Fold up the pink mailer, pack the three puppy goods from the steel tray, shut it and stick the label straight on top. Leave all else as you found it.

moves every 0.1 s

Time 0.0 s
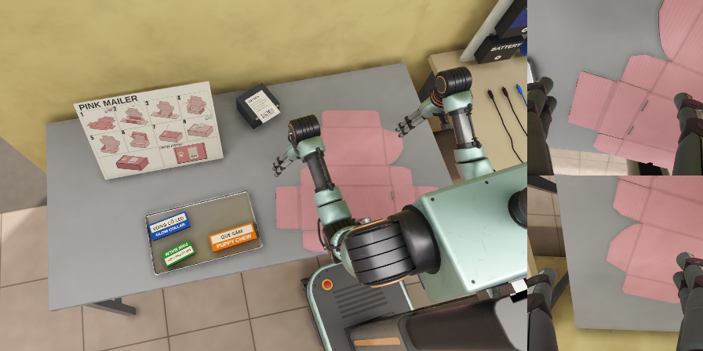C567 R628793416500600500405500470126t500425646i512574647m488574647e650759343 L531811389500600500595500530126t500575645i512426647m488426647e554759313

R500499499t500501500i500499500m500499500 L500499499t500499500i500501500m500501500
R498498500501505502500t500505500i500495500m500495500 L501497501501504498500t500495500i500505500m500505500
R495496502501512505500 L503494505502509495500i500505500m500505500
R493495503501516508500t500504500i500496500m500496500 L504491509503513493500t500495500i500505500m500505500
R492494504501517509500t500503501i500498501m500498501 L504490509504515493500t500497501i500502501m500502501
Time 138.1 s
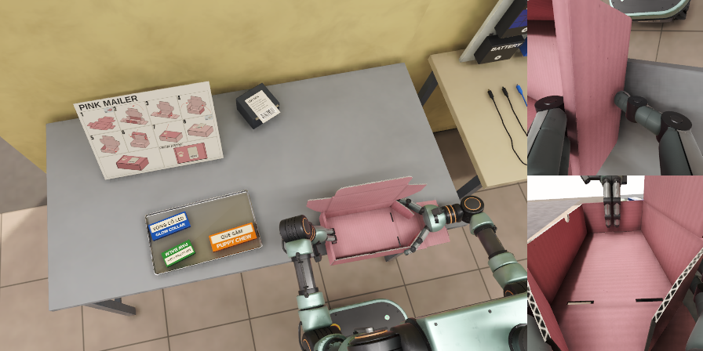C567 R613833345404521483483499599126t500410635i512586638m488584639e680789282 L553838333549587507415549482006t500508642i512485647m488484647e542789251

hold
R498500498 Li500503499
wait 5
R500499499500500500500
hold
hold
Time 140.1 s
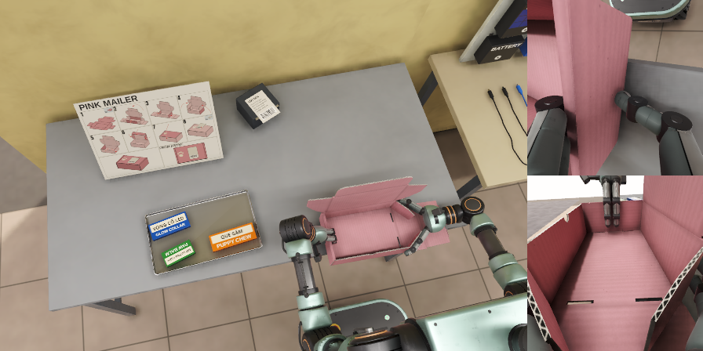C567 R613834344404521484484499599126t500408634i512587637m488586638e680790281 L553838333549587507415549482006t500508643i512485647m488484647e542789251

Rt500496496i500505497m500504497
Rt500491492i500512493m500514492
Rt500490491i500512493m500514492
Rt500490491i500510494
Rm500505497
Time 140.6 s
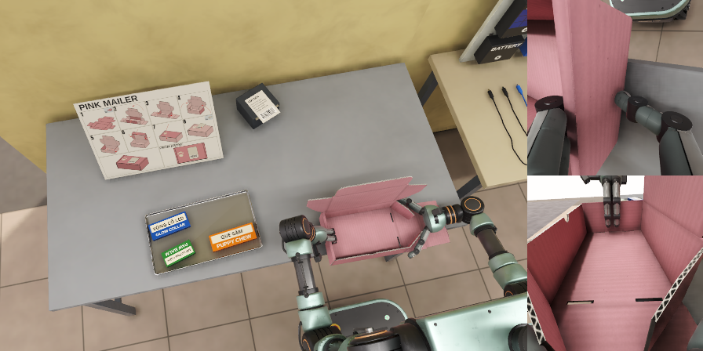C567 R613833344404521484483499599126t500399626i512601630m488601630e680790282 L553838333549587507415549482006t500508643i512485647m488484647e542789251

Rt500494494
Rm500501499
Rt500494494
hold
R501499500t500493494
R512497502500498500500
R527494505t500494494
R540489505t500497496
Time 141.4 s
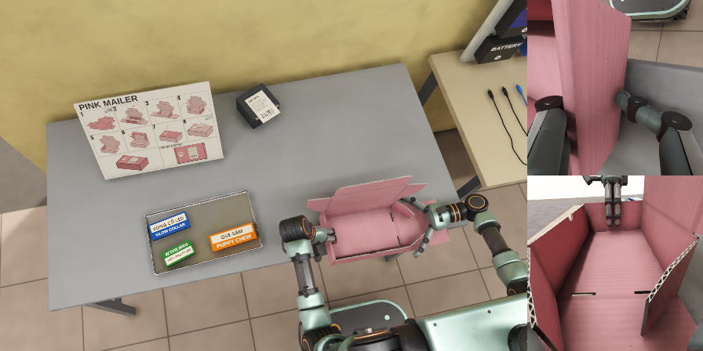C567 R618832346404521482482499598126t500397626i512602629m488602629e684789283 L553838333549587507415549482006t500508643i512485647m488484647e542789251

R546483502499500500500t500500499
R544480497500503498500t500500499
R535480492501506495500
R525482487502509491500
R517484485502512488500
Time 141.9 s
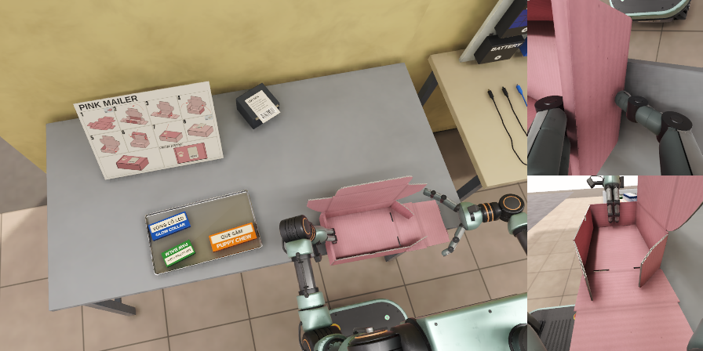C567 R638824344405529490489500599126t500399626i512602629m488602629e705784274 L553838333549587507415549482006t500508643i512485647m488484647e542789251

R512486484503513487500
R511487484503514487500
R510488485503514487500
R510489484503514486500
R508490485503514487500
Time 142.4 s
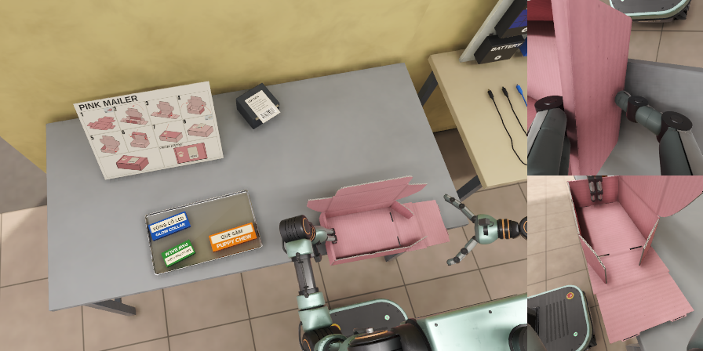C567 R644818336416552515514494599126t500399626i512602629m488602629e725769257 L553838333549587507415549482006t500508643i512485647m488484647e542789251

R507491485503513487500
R504494490502509491500
hold
hold
R500499500
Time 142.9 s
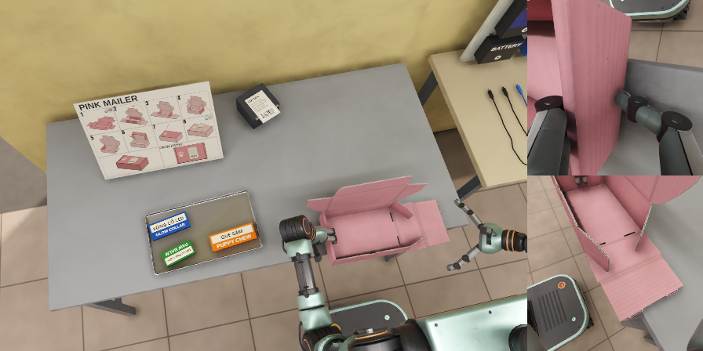C567 R646816333426562526525489596126t500399626i512602629m488602629e732760253 L553838333549587507415549482006t500508643i512485647m488484647e542789251

R500499499
hold
Rt500502502i500497502m500498502
Rt500509508i500490508m500490508
Rt500519515i500480514m500480514
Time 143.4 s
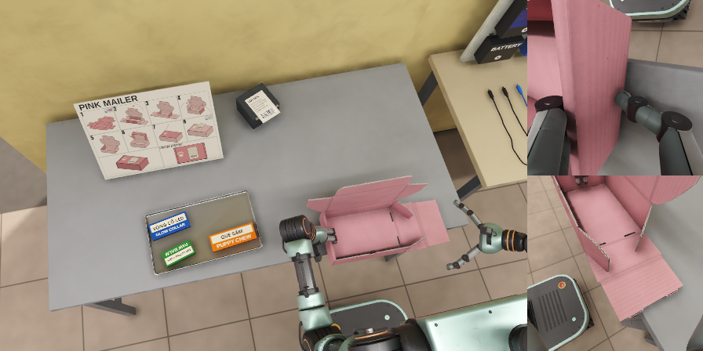C567 R646816333426562526525489596126t500403630i512597633m488597633e733760253 L553838333549587507415549482006t500508643i512485647m488484647e542789251

Rt500523517i500476515m500475515
Rt500519512i500480511m500480511
Rt500510507
Rt500504502
hold
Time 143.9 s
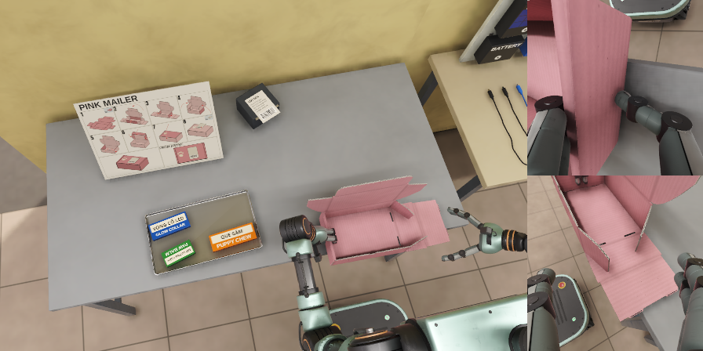C567 R646816333426561526525489596126t500425646i512574646m488574646e732760253 L553838333549587507415549482006t500508643i512485647m488484647e542789251

Rt500503500i500497500m500497500 Lt500497499
R500500499t500503501i500497501m500497501 L500501498t500489495i500508497m500509497
Rt500501500i500498500m500498500 L501500498t500481490i500515494m500516494
R500501499t500502501i500497501m500498501 L502500499498500506500t500477486i500520492m500520492
R500501499t500510503i500491502m500491502 L503499499497500513500
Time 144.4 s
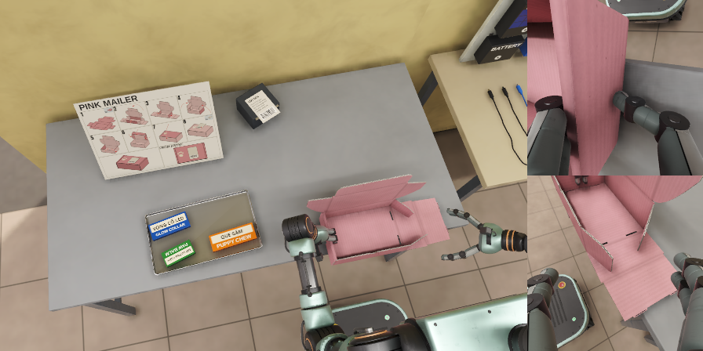C567 R646816333426562526525489596126t500428646i512570647m488571647e732760253 L554838333543590505412543481003t500505642i512485647m488485647e543790252

R501501499t500504500i500495500m500496500 L504499499497500518500
R501501499m500497499 L504499499497500518500
R501501499t500499498i500499499m500499499 L503504499497500513500
R500501499t500501499i500497499m500497499 L501511499498500506500
R499501499t500503499m500496499 L499512498
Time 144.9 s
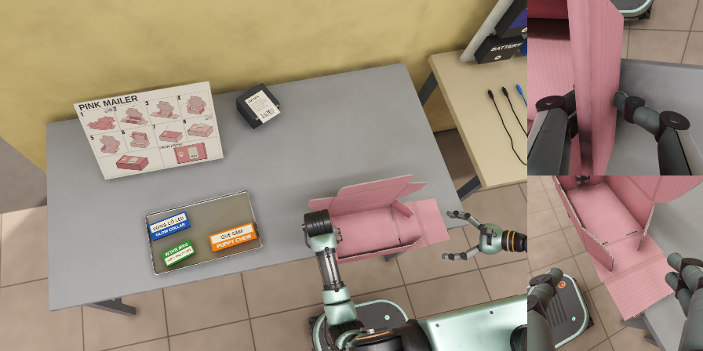C567 R647817332426561526525489596114t500433646i512563647m488564647e732761253 L555838333523597502405523480002t500504641i512485647m488485647e557790255

R498501500t500504500i500496500m500496500 Lt500483490i500522490m500522490
R499501501t500504500i500495500m500495500
R500502501t500506500i500495500m500495500
Rt500506500i500495500m500495500
R499501501t500505500i500495500m500495500
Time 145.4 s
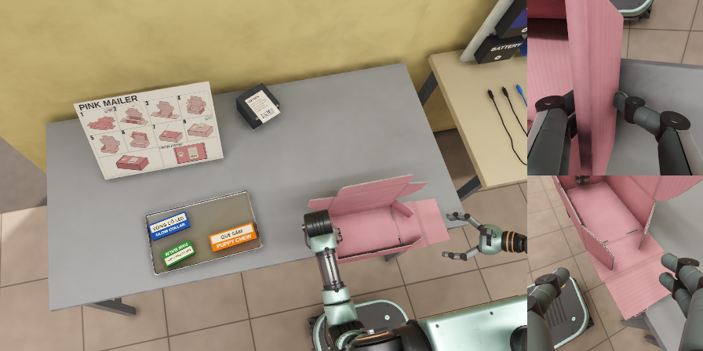C567 R647818332426561526525489596099t500441646i512557647m488557647e731762252 L555838333524597502405523480002t500505641i512485646m488486646e557790255

R499501501t500507500i500495500m500495500
R499501501t500504500i500495500m500495500
R499501500t500507500i500495500m500495500
R499501500t500503500i500495500m500495500
R499502500i500495500m500495500
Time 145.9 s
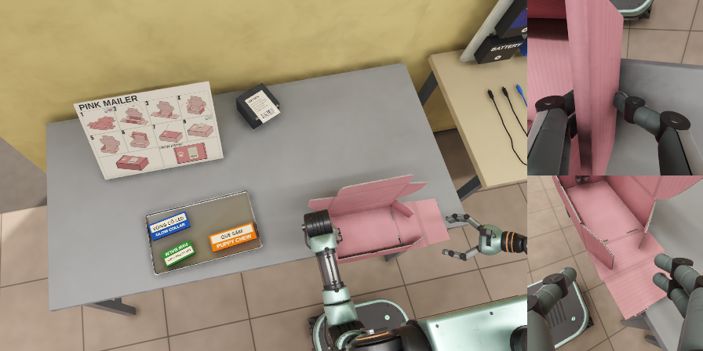C567 R647819332426561526525489596084t500448646i512549647m488550646e731762252 L555838333524597502405523480002t500505641i512485646m488486646e558790255

Rt500501500m500496500
R499501501t500503500
Rt500504500
Rt500502500i500498500m500498500
Rt500506500i500494500m500494500
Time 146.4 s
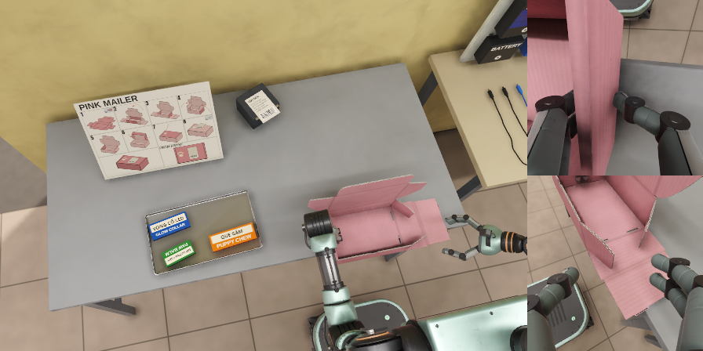C567 R648819332426561526525489596078t500451646i512546647m488546646e730762252 L555838333524597502405523480002t500505641i512486646m488486646e558790255

Rt500499500i500499500m500499500
Rt500501500i500501500m500501500
R498499500
R498498500
hold
hold
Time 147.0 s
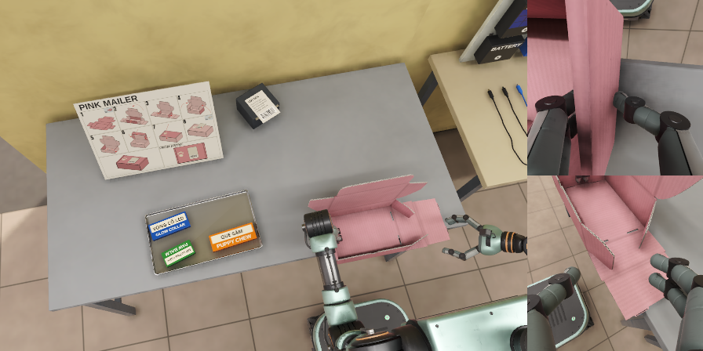C567 R647819332426561526525489596076t500453646i512546647m488546646e730762252 L555838333524597502405523480002t500505641i512486646m488486646e558790255

hold
R491514501500499500500
R483528502500498500500
R480530505
R482526509500498499500
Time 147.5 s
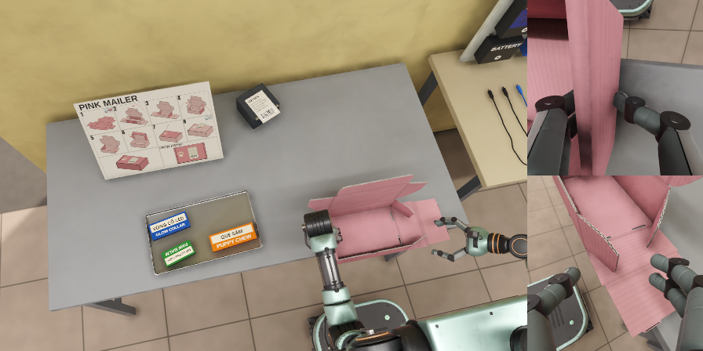C567 R641829333425561525523489597076t500453646i512546647m488546646e716774247 L555838333524597502405524480002t500505641i512486646m488486646e558790255

R484520519
R484514527500498500500
R482509528500496500500
R480505523500492499500
R481503515499488499500
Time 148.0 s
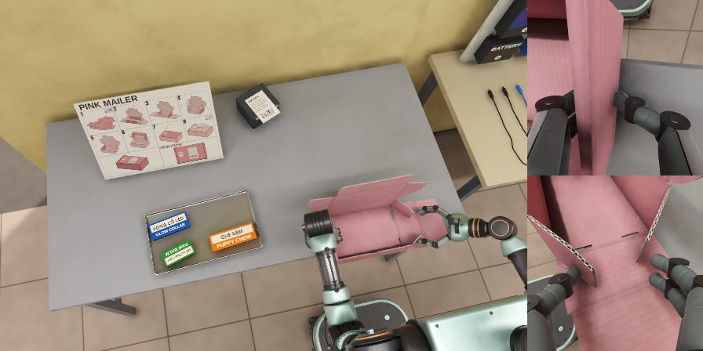C567 R632835345423561518514489598076t500453646i512546647m488546646e698785257 L555838333524597502405523480002t500505641i512486646m488486646e558790255

R482502509499484499500
R483501505500483500500
R481500504500483500500t500498499i500502500m500502500
R476500501500488500500
R470500498500494500500t500496499i500504500m500504500
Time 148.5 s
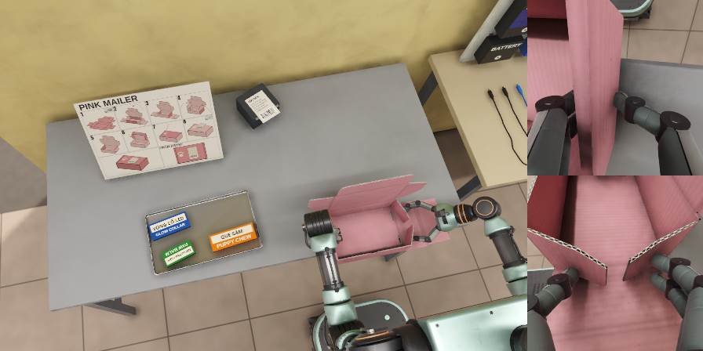C567 R622836347421561497488489599079t500451645i512547646m488547646e686789271 L555838333523597502405523480002t500505641i512486646m488486646e558790255

R466500495500497500500t500496500m500503500
R463500494t500495500i500505500m500503500
R460500493500499499500t500495500i500504500m500503500
R461500492t500495500i500505500
R475499495500499500500
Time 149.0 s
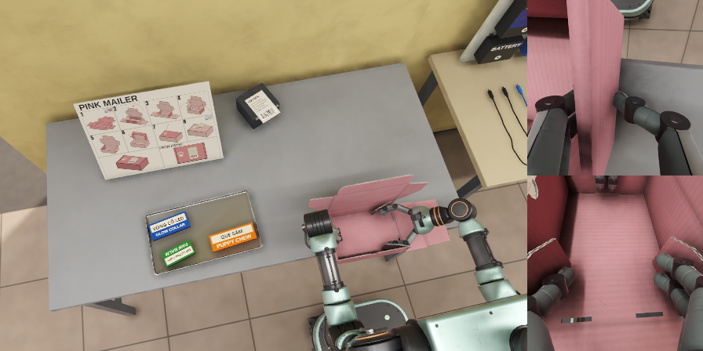C567 R604836343421562495484489598089t500446645i512552647m488551647e668791270 L555839333524597502405524480002t500505641i512486646m488485646e558790255

R490500498
Rt500499501
R503500501t500501501i500501500m500499500
R518500504i500500499
R534499508t500503500i500498500
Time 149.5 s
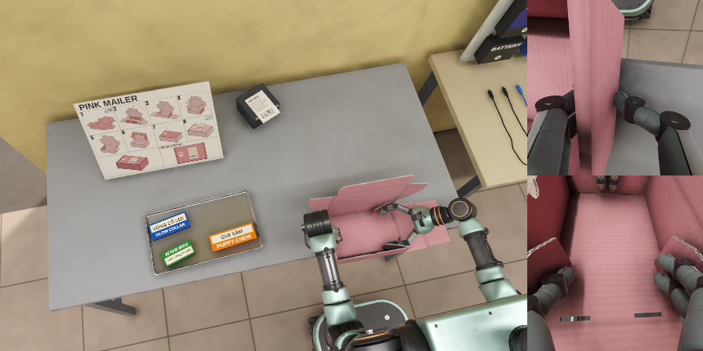C567 R608836344421561494484489598089t500446646i512552646m488551647e668791270 L554839333524597502405524480002t500505641i512486646m488485646e558790255

R544498510t500505500i500497500m500497500
R543497509t500511500i500493501m500492501 Lt500487493i500517493m500517493
R540495507t500517499i500488500m500487500 L500506498t500495498i500506498m500506498
R538492505t500521497i500484499m500483499 L500502498t500501500i500499500m500499500
R537487503t500495500i500501500m500502500 L500501498t500502500i500498500m500498500
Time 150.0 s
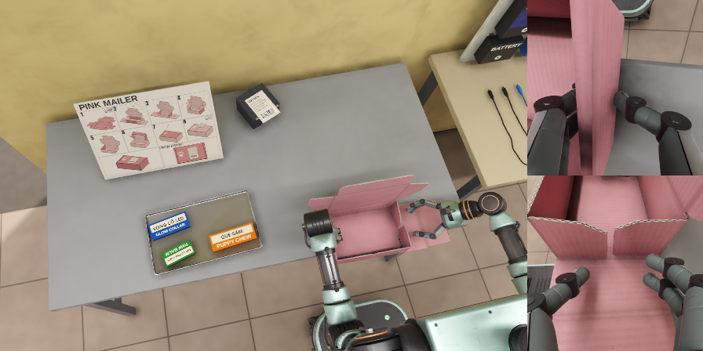C567 R629833348421561494484489598055t500466644i512539646m488537646e690789274 L554838333523597501405523480005t500506641i512484647m488483647e558790255

R530487501t500489500i500506500 Lt500503500i500497500m500497500
R516491499 Lt500504501i500497500m500497500
Ri500503500 Lt500511503i500495500m500495500
Rt500499500 Lt500515504i500497500m500497500
R499499499 Lt500511503
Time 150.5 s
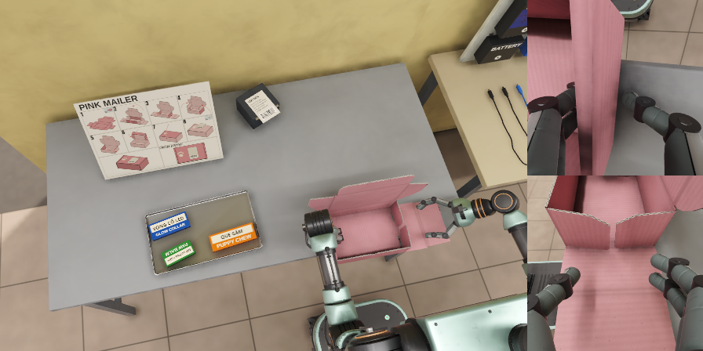C567 R635830348421561494484489598077t500452645i512546647m488546647e699786274 L555839332523597501405523480023t500519644i512479647m488479647e558790255

R501499499 L500499500
R504498499 L501498500501500499500
R508498496503498501500 L500492499503500499500t500502501i500498500m500498500
R512499489508494502500 L498481497506500500500
R515501483513491502500t500501500i500499500m500499500 L497469495509500502500t500504500i500497500m500497500
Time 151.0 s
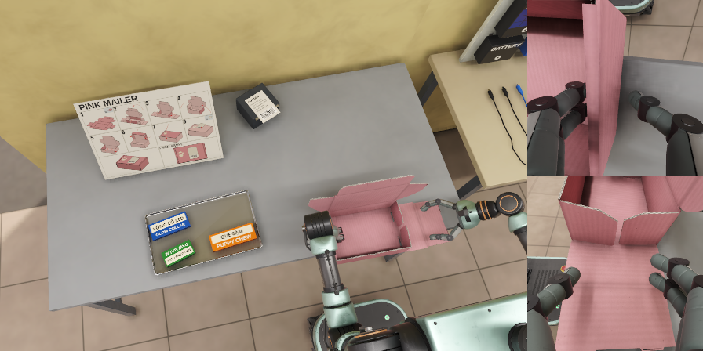C567 R639830345421561494479481596077t500453645i512546647m488546647e703784272 L554833332524597507405524481028t500523646i512477647m488477647e558790253

R515502481514490502500 L498463494510500502500
R514502483514490503500t500503500i500498500 L500459494511500502500t500504500i500496500m500497500
R512502484514490503500t500506500i500496500m500496500 L500454495512500503500
R511502485514491503500t500502500i500498500m500499500 L502463496508497500500t500501500i500498500
R511501485514490503500t500499500i500500499 L504480497500491495500
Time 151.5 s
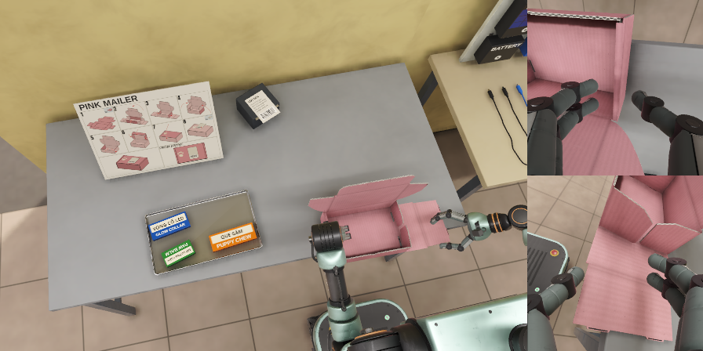C567 R646831337419558496465457583070t500457645i512543647m488544647e713779265 L555813330521595524405525482036t500527646i512474647m488474647e560791246

R511501486514490503500t500498500i500501500 L505496498495486491500i500501500
R510502486514490502500 L506500500493484490500
R509502486514491502500 L506500500493484490500t500499500m500501500
R508502487514491503500i500499500 L506500500493484490500
R509503488514490503500m500499500 L507500499493484490500i500501500
